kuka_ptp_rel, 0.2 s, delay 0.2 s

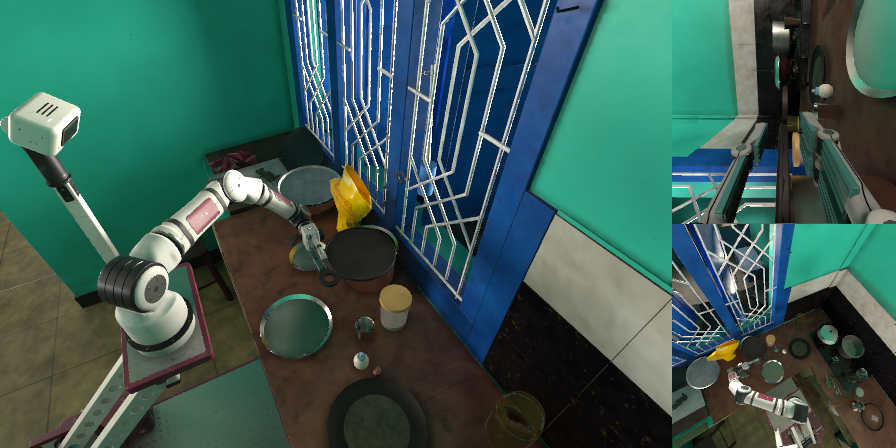R joints -47 87 -26 64 -37 96 52, 687 91 937, -5 -100 0, -1 0 -100, 37. Torso joints 514. Camera 403 -694 1880, 29 67 -68, 90 -43 -4

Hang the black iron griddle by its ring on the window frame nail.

PTP_REL {A1 1.76, A2 2.05, A3 -0.54, A4 -5.62, A5 -0.63, A6 1.84, A7 -2.52}
